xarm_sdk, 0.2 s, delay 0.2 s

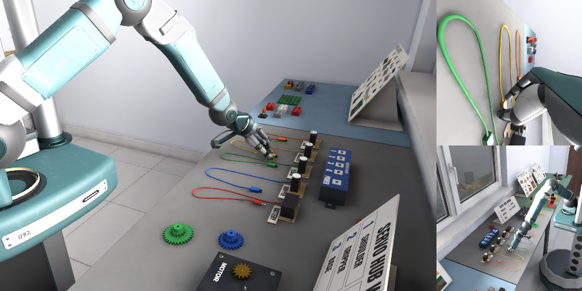R 330 613 13, 63 22 -74, -33 94 0, 13, tips 14 27 124, 15 66 125, 6 44 75. Base. Camera 636 -205 452, -46 77 -44, 86 52 1
arm.set_servo_cartesian([330.2, 613.2, 12.8, 179.8, 41.9, -160.9])
arm.set_gripper_position(111)
arm.move_thumb(14.3, 27.2, 124.4)
arm.move_index(14.9, 66.0, 125.4)
arm.move_middle(6.3, 43.5, 74.6)
base.move(0.0, 0.0, 0.0)

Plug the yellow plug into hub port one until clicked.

arm.set_servo_cartesian([330.3, 613.2, 10.3, 179.9, 41.6, -160.7])
arm.set_gripper_position(27)
arm.move_thumb(15.4, 34.3, 124.5)
arm.move_index(16.0, 58.8, 125.7)
arm.move_middle(6.2, 43.5, 74.6)
